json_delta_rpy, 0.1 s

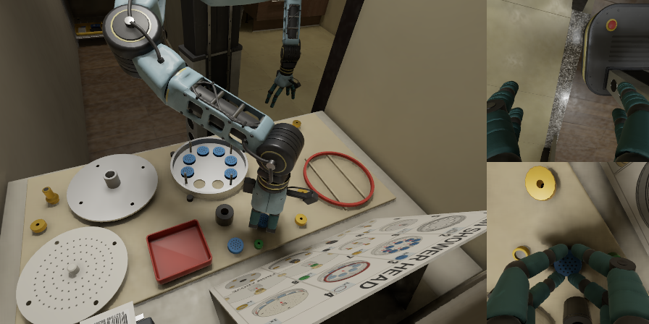R 532 -262 826, 0 1 -100, 66 -75 -1, 3, tips 19 -7 128, 19 12 130, -19 7 128, -19 -11 130. L 0 310 640, 0 0 -100, 0 -100 0, 112, tips 19 66 131, 19 -66 131, -19 -66 131, -19 66 131. Base. Camera 743 -527 1358, -52 45 -73, 59 80 8

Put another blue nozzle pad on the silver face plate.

{"right": {"position": {"x": 0.0, "y": 0.0, "z": 5.6}, "grip": 0.00}}
